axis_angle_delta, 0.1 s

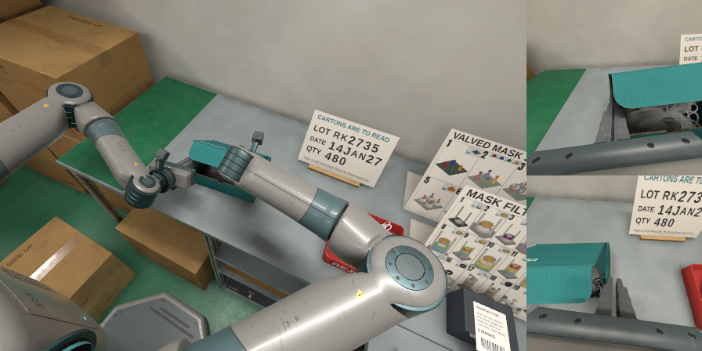R 626 -177 121, 52 2 -85, -2 -100 -4, 8. L 620 60 89, 89 8 -45, 13 -99 8, 2. Base. Camera 213 -359 750, 55 23 -80, 47 -88 7

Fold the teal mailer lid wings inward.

right position: 4.2 -0.9 1.5; rotation: -0.12 0.98 0.16 12.9; gripper: 0.9
left position: 0.1 0.1 -0.3; rotation: 0.21 0.87 0.44 1.0; gripper: 0.0
base: 0.0 0.0 0.0
